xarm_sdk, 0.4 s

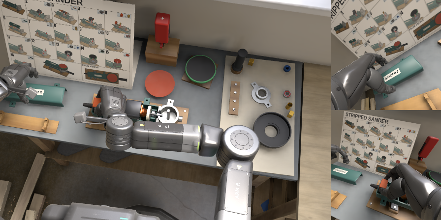R 462 174 98, 13 50 -86, 99 -1 14, 14, tips 15 27 124, 15 66 125, 6 45 63, -10 42 56, -22 42 51. L 491 410 63, -1 0 -100, -100 -4 1, 76, tips 15 -1 125, 24 -92 126, 7 -92 126, -10 -40 66, -21 -39 59. Base. Camera 72 -94 1143, 36 5 -93, 16 -99 0
right.set_servo_cartesian([462.2, 173.8, 98.4, 170.5, -29.6, 94.4])
right.set_gripper_position(125)
right.move_thumb(14.7, 26.6, 124.0)
right.move_index(15.2, 66.3, 125.1)
right.move_middle(6.3, 45.2, 62.8)
right.move_ring(-10.5, 42.1, 55.9)
right.move_little(-22.0, 41.8, 51.0)
left.set_servo_cartesian([490.9, 410.4, 62.7, 179.7, 0.1, -87.7])
left.set_gripper_position(675)
left.move_thumb(15.0, -0.9, 124.5)
left.move_index(24.1, -91.9, 126.0)
left.move_middle(6.7, -92.4, 125.6)
left.move_ring(-9.6, -40.3, 65.6)
left.move_little(-21.5, -38.9, 59.2)
base.move(0.0, 0.0, 0.0)

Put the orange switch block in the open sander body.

right.set_servo_cartesian([461.6, 178.1, 95.2, 168.5, -29.3, 95.4])
right.set_gripper_position(0)
right.move_thumb(16.3, 40.8, 120.4)
right.move_index(17.1, 52.9, 121.1)
right.move_middle(6.3, 44.5, 62.4)
right.move_ring(-10.7, 42.3, 55.7)
right.move_little(-21.3, 40.9, 51.6)
left.set_servo_cartesian([491.0, 410.5, 62.6, 179.7, 0.1, -87.7])
left.set_gripper_position(676)
left.move_thumb(15.1, -1.0, 124.6)
left.move_index(24.0, -92.1, 125.9)
left.move_middle(6.7, -92.5, 125.6)
left.move_ring(-9.7, -40.3, 65.0)
left.move_little(-21.3, -38.9, 59.3)
base.move(0.0, 0.1, 0.0)
